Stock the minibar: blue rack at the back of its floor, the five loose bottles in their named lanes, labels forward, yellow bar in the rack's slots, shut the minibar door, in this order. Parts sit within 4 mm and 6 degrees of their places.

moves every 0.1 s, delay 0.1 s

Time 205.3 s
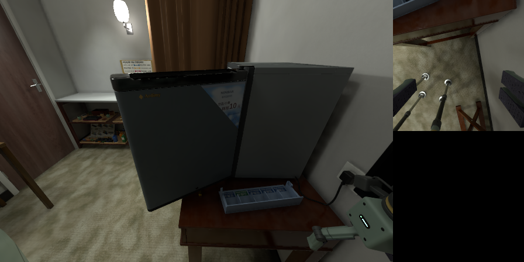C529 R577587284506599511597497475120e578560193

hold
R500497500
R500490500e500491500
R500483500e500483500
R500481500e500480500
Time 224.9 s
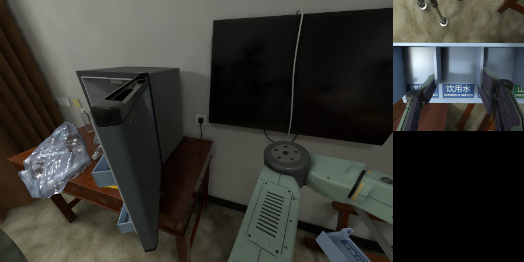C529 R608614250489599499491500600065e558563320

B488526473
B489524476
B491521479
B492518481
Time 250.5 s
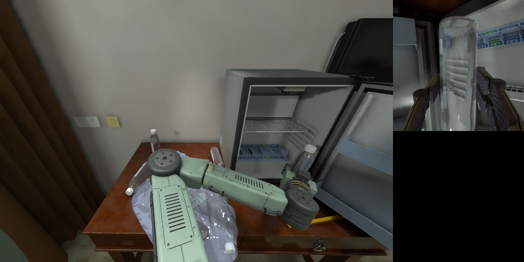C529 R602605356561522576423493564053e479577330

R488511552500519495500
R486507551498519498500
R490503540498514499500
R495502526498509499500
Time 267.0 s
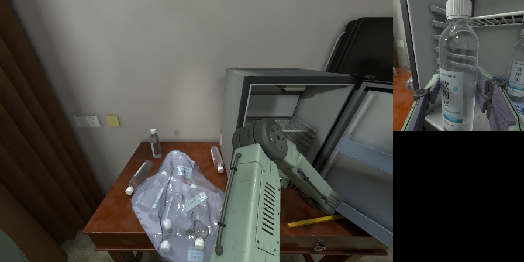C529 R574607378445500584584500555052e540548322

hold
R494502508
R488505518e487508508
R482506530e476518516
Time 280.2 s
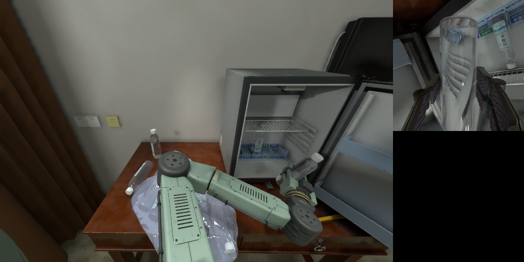C529 R601607355556512582424468557052e484581333

R487504546492519488500
R488502548486519493500e459497478
R491500546484517496500e478484486
R495500535487511498500
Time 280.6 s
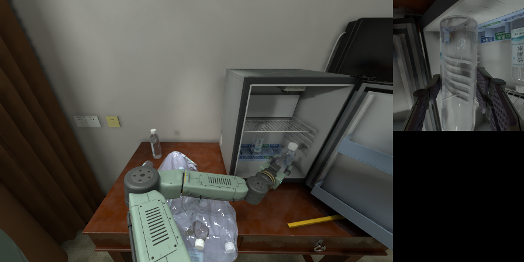C529 R598609374578511561440490579052e463587323

R498500524491506499500
R500499511496502500500
R499498505499500500500
hold
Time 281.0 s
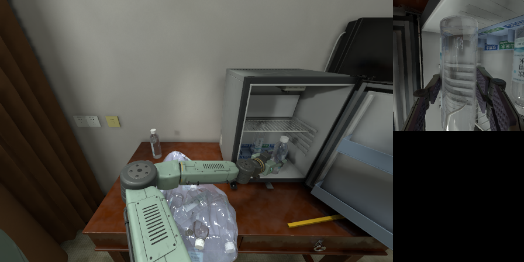C529 R598609382584517552447500585052e462581322

hold
hold
hold
R499503502
R499507503
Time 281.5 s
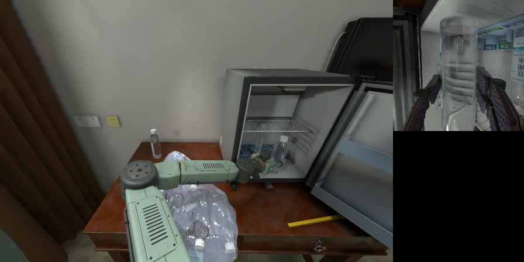C529 R597609383584517552447500585053e462582322

R500510504
R501511504
R500509503
R499505501
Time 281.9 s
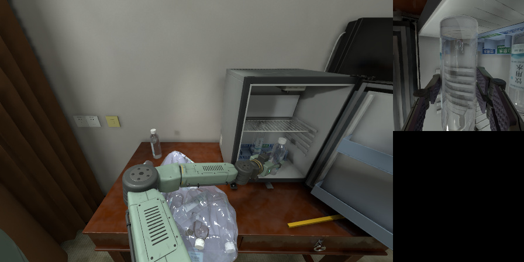C529 R598614384584517552447500585053e462586323

R499502500
R500503500500500501515
hold
hold
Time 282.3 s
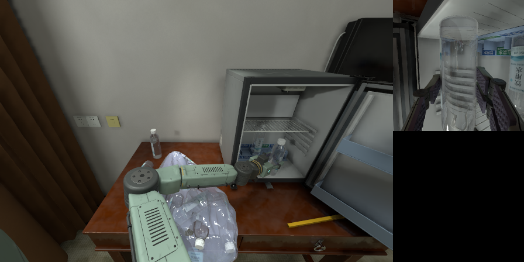C529 R598615385584517552447500585054e463588323

hold
R500500500499499500500
R500500500498494501500
R501500499498488503500
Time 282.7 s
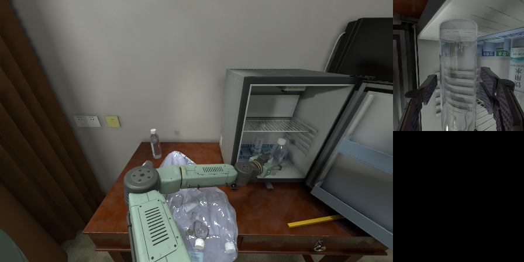C529 R597615385583518553447500585068e463587323

R502500499497480504500e520477511
R502500499497474503500e533480516
R502501499497471502500
R501502499498471502500e548498519
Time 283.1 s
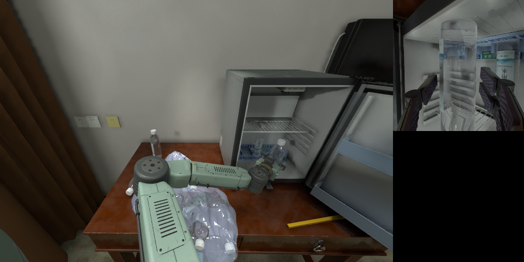C529 R598616385565523572425500567068e471580327

R502501499499470501500
R502500499501469500500e560510517
R502501499502469500500
R502502500503470500500e566512507
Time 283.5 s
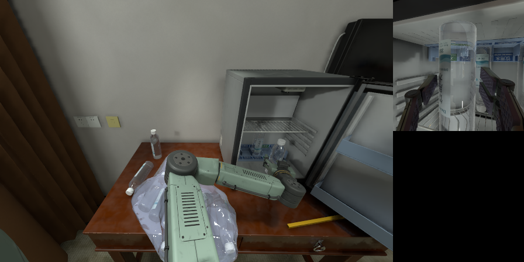C529 R599616384528525593404500529068e493582335

R502502500504470500500
R502501499504471500500
R502500499503476500500e551507496
R502501499503483501478
